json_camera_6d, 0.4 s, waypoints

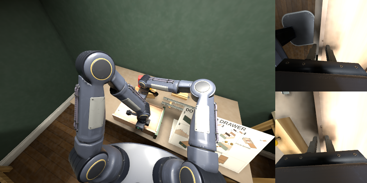R 48 75 822, 0 62 78, -41 71 -57, 24. L 29 236 693, 0 63 78, 39 -71 58, 28. Base. Camera 1584, 0 -63 -78
{"right": {"position": [0.048, 0.075, 0.822], "rotation": [0.913, 0.320, -0.254, -0.409, 0.713, -0.570], "gripper": 0.024}, "left": {"position": [0.029, 0.236, 0.693], "rotation": [-0.919, -0.306, 0.249, 0.395, -0.713, 0.579], "gripper": 0.028}, "base": [0.000, 0.000, 0.000]}

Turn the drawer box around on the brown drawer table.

{"right": {"position": [0.047, 0.076, 0.821], "rotation": [0.916, 0.311, -0.252, -0.400, 0.712, -0.576], "gripper": 0.000}, "left": {"position": [0.029, 0.235, 0.693], "rotation": [-0.919, -0.306, 0.249, 0.394, -0.715, 0.577], "gripper": 0.000}, "base": [0.000, 0.000, 0.000]}
